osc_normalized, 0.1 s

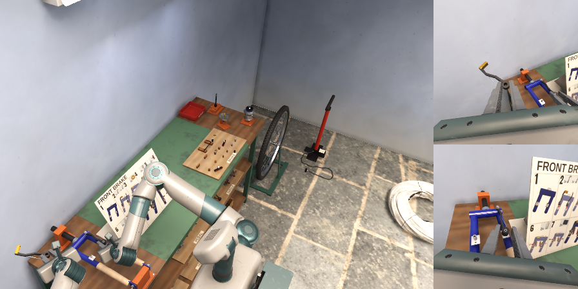R 636 -33 117, 76 -31 -57, -37 -93 1, 32. L 661 206 320, 79 -24 -56, -29 -96 0, 20. Base. Camera -173 645 1568, 31 -69 -66, -89 -45 6

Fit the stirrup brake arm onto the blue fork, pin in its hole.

[-0.001, 0.003, 0.037, 0.000, 0.000, 0.000, 0.50, -0.009, -0.030, -0.029, 0.004, 0.016, -0.028, 0.76, 0.000, 0.000, 0.000]
